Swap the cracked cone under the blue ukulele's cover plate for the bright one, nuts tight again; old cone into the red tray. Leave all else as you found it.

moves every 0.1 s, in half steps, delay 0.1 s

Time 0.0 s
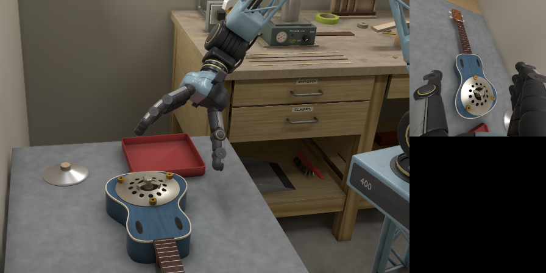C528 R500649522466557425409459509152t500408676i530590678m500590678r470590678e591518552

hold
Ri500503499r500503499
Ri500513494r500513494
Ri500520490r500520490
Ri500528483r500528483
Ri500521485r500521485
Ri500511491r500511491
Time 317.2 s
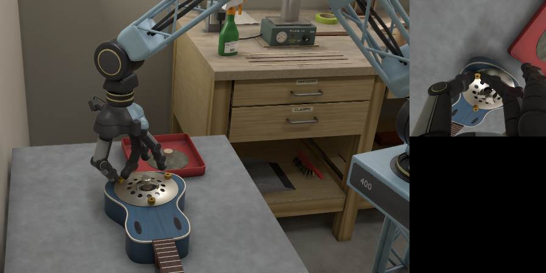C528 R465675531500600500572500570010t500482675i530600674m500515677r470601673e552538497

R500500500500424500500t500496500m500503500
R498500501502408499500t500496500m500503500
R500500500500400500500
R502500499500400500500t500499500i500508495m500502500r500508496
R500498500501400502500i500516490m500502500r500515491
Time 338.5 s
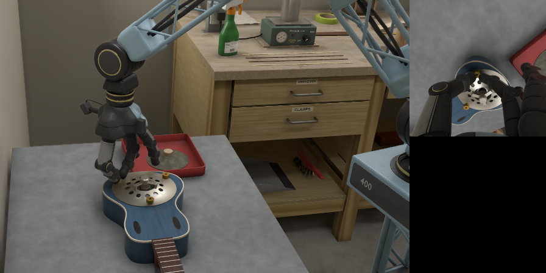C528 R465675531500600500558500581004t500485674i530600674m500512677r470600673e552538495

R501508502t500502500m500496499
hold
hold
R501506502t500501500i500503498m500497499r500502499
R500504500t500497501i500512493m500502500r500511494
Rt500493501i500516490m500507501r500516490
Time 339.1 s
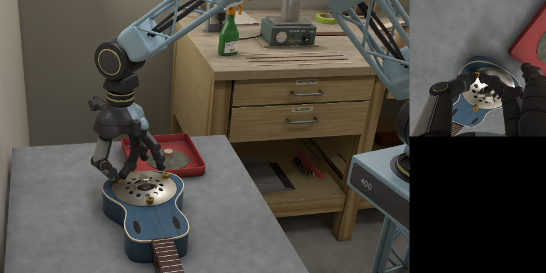C528 R465675531499600500572501569003t500485674i530600674m500512677r470601673e552539493

R498504501499496498500t500492501i500516489m500509501r500519487
R498504501499474498500t500492501i500515489m500508501r500514490
R496502501500450500500t500494501m500504501r500509493
R498498501501424502500t500498500
R498498499501408502500
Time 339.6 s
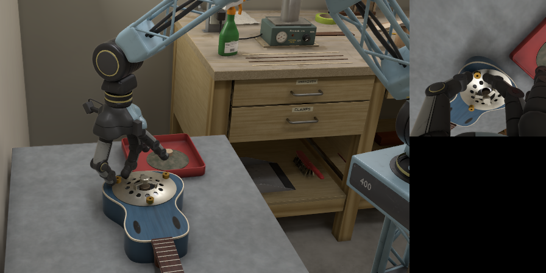C528 R465676531500600500559500581021t500477676i530623659m500521678r470623658e551539495

R498500501500402500500t500501500r500501499
R498498501500400500500m500499500
R500498500501400502500
R500498500501400502500
R500498500500402500500
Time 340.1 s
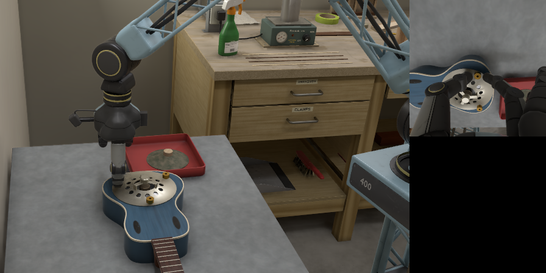C528 R464676531500600500476500597021t500477676i530624657m500521678r470625657e553536506

R500496500500402500500
R499496498500400500500
R501498498501400502500
R500500500500400500500
R500500500500402500500
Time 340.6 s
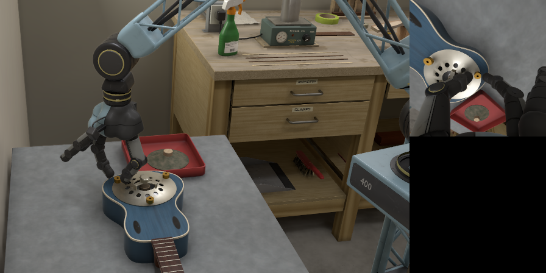C528 R464675531500600500409500541021t500477676i530624657m500521678r470625657e554534516

R500500500500402500500
R502502499500400500500
R502502499500400500500
R500502500500400500500
R500502500501400502500
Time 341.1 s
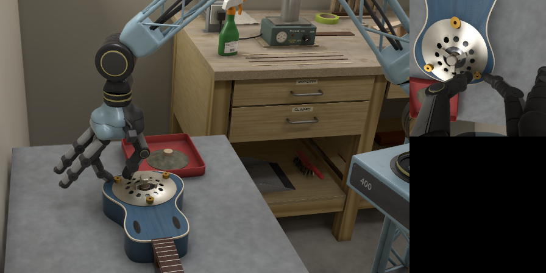C528 R464675531500600501411501454021t500477676i530624657m500521678r470625657e555534526

R500500500499402502500e503504551
R502500499500402500500
R500500500500400500500
R499500498500404500500
R501500502500422500500
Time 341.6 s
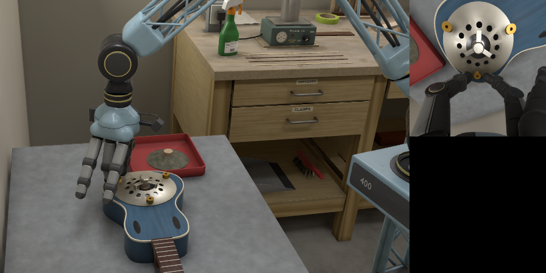C528 R464676531500600500481500402021t500477676i530624657m500521678r470625657e555535538

R501500502500444500500t500501500m500498500
R500500500500470500500t500505500m500495500
Rm500495500
Rt500505500m500495500
Rt500501500m500497499
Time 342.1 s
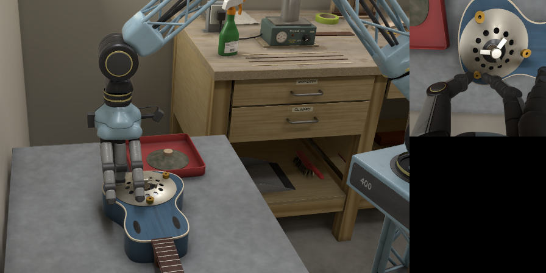C528 R464676531500600500525500403014t500480676i530624657m500517678r470625657e556537543

Rt500504499i500496503m500493498r500496504
Rt500504498i500493506m500492497r500493506
Rt500505498i500492506r500493506
R500502500500504500500i500492506r500492506
R500502500500522500500i500492506r500492506
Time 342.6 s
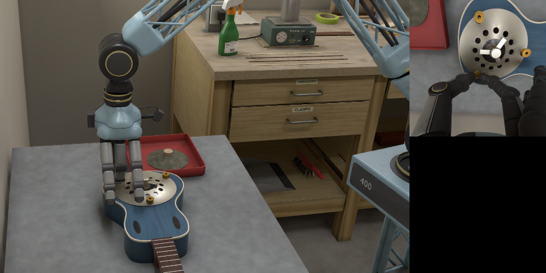C528 R464676531500600500524500403006t500483675i530618662m500512677r470619662e556536543

R500504500500546500500i500492505r500492506
R500504500500570500500i500492505r500492505
R500504500500586500500i500492505
R500504500500594500500i500492505r500496502
R500506500499596498500r500495503
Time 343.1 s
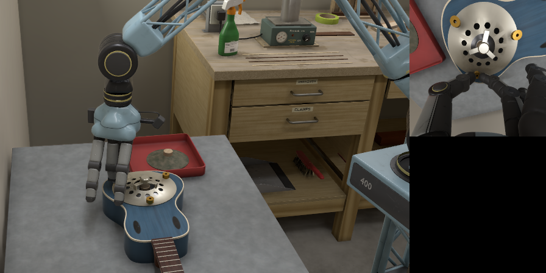C528 R464676531500600500479500402005t500484675i530606670m500512677r470607670e555535537

R500506500499596498500r500494503
R501506502499596498500
R502506501500596500500
R501506502500596500500
R501506502499596498500
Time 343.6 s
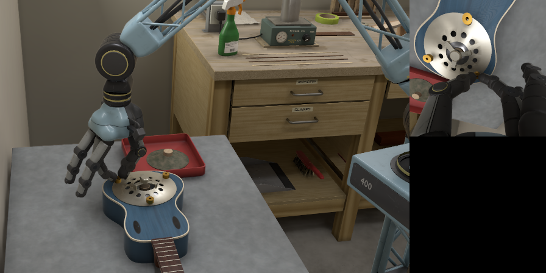C528 R464675531500600500413500452003t500485674i530601674m500511676r470600674e555534527

R501508502499596498500
R502508501499596498500
R502508501500596500500
R502508501500596500500
R502508501499596498500t500501500
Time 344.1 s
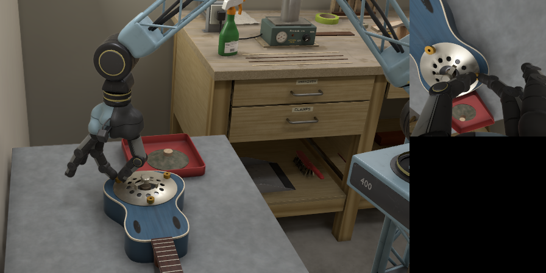C528 R464675531500600500406500534001t500485674i530601674m500509675r470600674e554534517

R502508501499596498500
R502508501499594498500e493508467
R504506499499594498500
R504506499499596498500
R503506497499596498500
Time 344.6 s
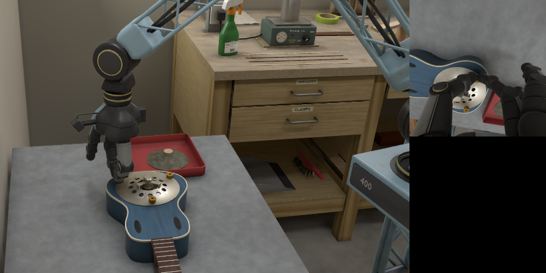C528 R464676532500600500463500593000t500486674i530601674m500509675r470600674e553536508

R503504497499596498500t500497502i500517489m500506503r500517489
R501504498499596498500m500507503
R501504498500578500500i500516489m500507503r500516489
R501504498500540500500i500512490m500506503r500511492
R504506499500512500500m500505503r500508494
